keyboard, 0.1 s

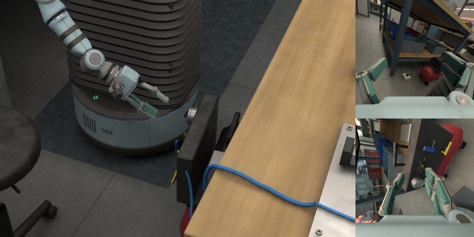R -58 1139 1357, 81 56 -18, -58 82 -5, 50. L 168 1069 2033, 60 7 -80, -74 -34 -58, 120. Camera 1661, 0 66 75, 100 0 0

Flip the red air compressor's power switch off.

-
